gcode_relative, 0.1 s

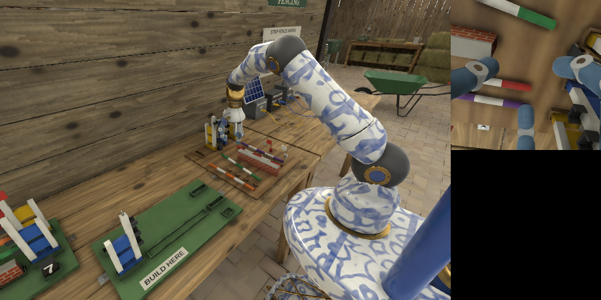R 599 -98 945, 1 1 -100, 96 -28 1, 57, tips 0 -36 147, 32 18 147, -32 18 146. Base. Camera 37 543 1407, 59 -61 -53, -72 -69 0

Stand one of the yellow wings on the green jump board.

G91 G1 X-4.0 Y1.8 Z13.9 A0.0 B-1.0 C-3.3 S46.2
